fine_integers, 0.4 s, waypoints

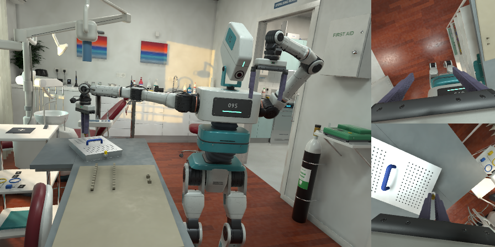R -135 -799 72, 0 0 -100, -67 -75 0, 12. L 287 104 400, 0 0 -100, 0 -100 0, 128. Base. Camera 1389 -388 497, -97 12 -21, 11 99 9
-13529,-79900,7198,29311,-11188,17,1165,28673,10350,39962,31409,1,-5,12800,0,0,0

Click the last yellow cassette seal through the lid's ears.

-13467,-79872,5259,29300,-11164,-21,48,28706,10298,39964,31411,1,-4,12800,54,-7,-1
